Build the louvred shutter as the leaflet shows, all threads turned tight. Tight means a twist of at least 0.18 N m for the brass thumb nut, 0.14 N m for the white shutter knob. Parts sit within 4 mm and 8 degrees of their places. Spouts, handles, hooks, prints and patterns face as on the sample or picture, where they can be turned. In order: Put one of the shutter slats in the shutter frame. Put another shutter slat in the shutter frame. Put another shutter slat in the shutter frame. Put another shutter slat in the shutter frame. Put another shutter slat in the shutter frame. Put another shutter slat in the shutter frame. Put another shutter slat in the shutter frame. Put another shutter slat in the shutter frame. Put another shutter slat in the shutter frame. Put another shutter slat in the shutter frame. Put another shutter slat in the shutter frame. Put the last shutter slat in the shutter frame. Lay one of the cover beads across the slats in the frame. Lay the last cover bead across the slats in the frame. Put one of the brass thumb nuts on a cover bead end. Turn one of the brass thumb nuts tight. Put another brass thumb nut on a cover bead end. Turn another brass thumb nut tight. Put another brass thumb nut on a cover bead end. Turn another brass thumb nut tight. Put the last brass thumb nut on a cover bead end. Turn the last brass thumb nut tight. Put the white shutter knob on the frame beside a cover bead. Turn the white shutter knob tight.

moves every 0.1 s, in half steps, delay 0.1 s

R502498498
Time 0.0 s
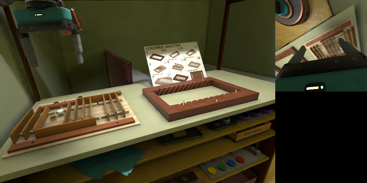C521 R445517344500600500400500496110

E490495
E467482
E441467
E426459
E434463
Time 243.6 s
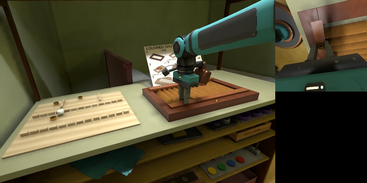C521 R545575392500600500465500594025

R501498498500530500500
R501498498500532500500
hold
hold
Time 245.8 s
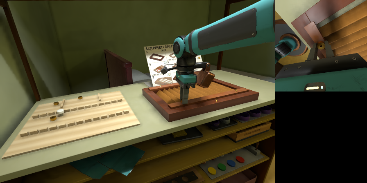C521 R545575392500600500497500600024

R502498498500526500500
R502498498500528500500
R500498498
hold
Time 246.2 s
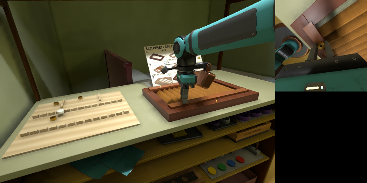C521 R546575392500600500507500600024

hold
hold
R500498498500516500500
R500498498500534500500
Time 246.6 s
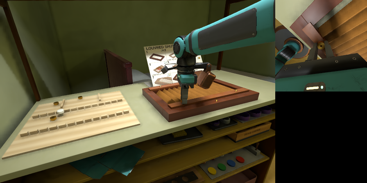C521 R546575392500600500510500599023

R500498498500548500500
R500498498500554500500
R501498498500488500500
hold
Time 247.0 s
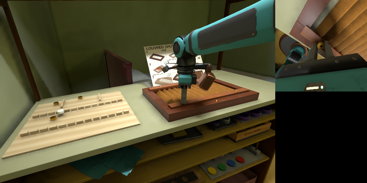C521 R545575392500600500533500595023

R501498497
hold
hold
R500498498500518500500
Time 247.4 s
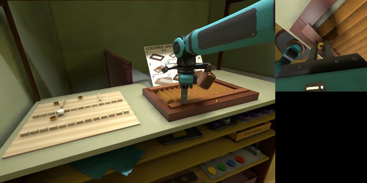C521 R546575392500600500519500598023

R500498498500538500500
R500498498500540500500
R501498498500530500500
R501498497500514500500
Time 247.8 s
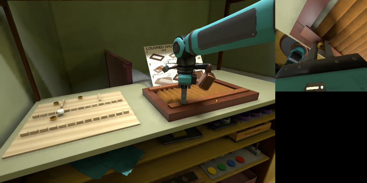C521 R545575392500600500533500594024

hold
hold
R501498497500502500511
hold
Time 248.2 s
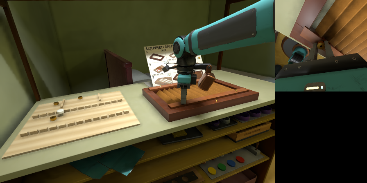C521 R545575392500600500536500593024

hold
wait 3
R499496498
R499488498500492500500
R499478498500482500500
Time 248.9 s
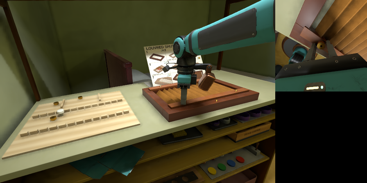C521 R545575392500600500537500593035

R499464498500470500500
R497454499500458500500
R483458505500452500500
R464466513500448500500
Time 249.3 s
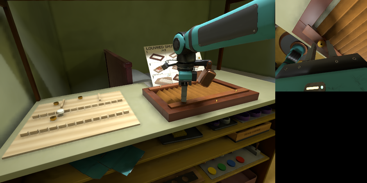C521 R545570392500600500524500597035

R437482523500448500500
R413492533500448500500
R397498539500448500500
R388500541500448500500
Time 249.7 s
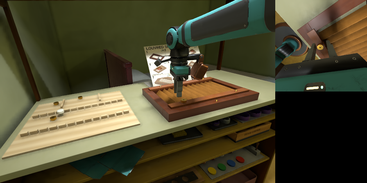C521 R537566395501600500496500600035

R385500541500448502500
R384500541502448502500
R385500542501448502500
R386502543502448501500
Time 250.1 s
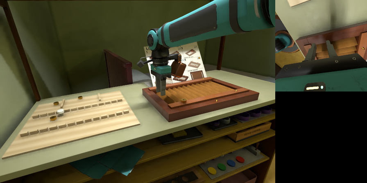C521 R519567402501600500467501594035

R386500542500448500500
R385500544499450502500
R385500542499450502500
R385500543500450503500
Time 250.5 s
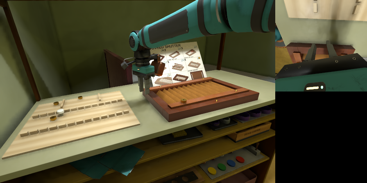C521 R501567409501600500442501581035

R385500542502448501500
R386500541501448501500
R386500541500448500500
R386500543498448501500
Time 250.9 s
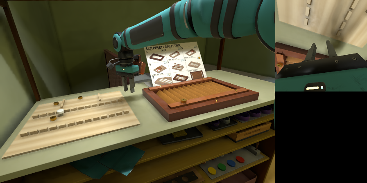C521 R482567416501600500421501562035

R386500543499448503500
R386500542501448502500
R387500541501448502500
R386500543501448502500
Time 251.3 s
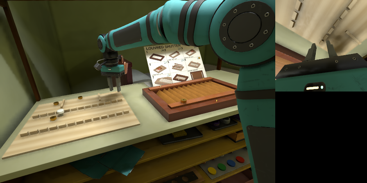C521 R464568423501600500407501537035

R386500544501448502500
R387500543500450502500
R387500542500450500500
R387500542500450500500
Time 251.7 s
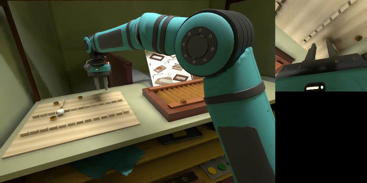C521 R445568430500600500400500508035

R387500542500448500500
R386500542500448502500
R392502541500448502500
R398504539500448502500
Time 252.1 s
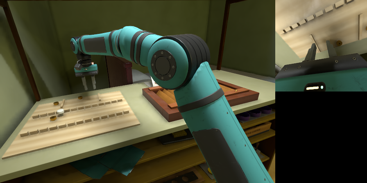C521 R427569437501600500402501480035

R412512532499448502500
R429520526500448500500
R453530516500448500500
R475536509502450501500
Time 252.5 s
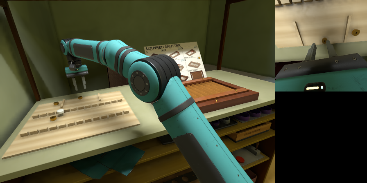C521 R412571443500600500412500453035

R489532503501456503500
R498524499500466503500
R501512498500478500500
hold
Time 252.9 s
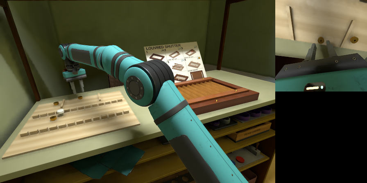C521 R408576445500600500427500432035

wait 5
R503496497
hold
hold
R504506499
R504516499
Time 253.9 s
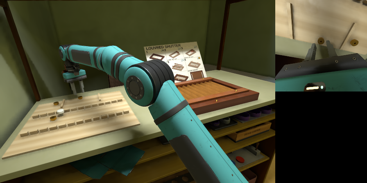C521 R408577445500600500430500429035

R504530499
R503534497
R503532497
R503526497
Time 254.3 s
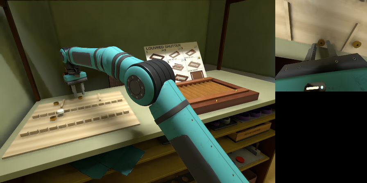C521 R409581445500600500430500429035

R503514497
hold
hold
hold
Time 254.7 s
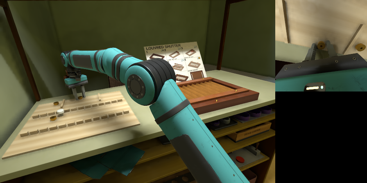C521 R409585444500600500430500429035

R503496497499500501465
hold
hold
R501496499
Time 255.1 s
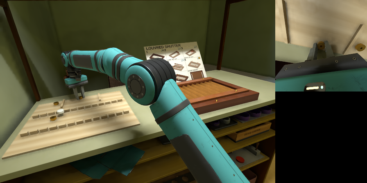C521 R409585444500600500430500429024

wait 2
R501490499
R501478499
R503454497
R503426497
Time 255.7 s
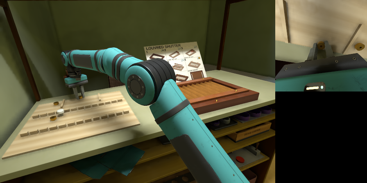C521 R409584444500600499430500429024

R516412496500498500500
R535412496501492501500
R569430494500484500500
R602454491500476500500
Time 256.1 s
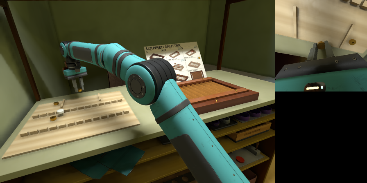C521 R411572444500600500431500427024

R628474488500472500500
R641488487502468499500
R647494486502466499500
R650496485502466499500
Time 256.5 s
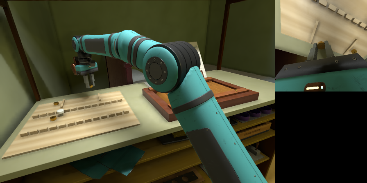C521 R431567443500600500443500418024

R649496487500466500500
R650496487500466500500
R648496486500466500500
R648496486500466500500
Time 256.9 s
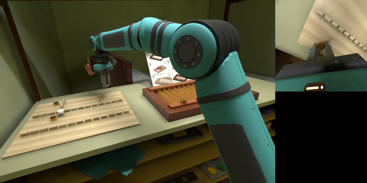C521 R454567441500600500460500408024

R648496487500466500500
R648496488500466500500
R648496491499466498500
R647494496500466498500
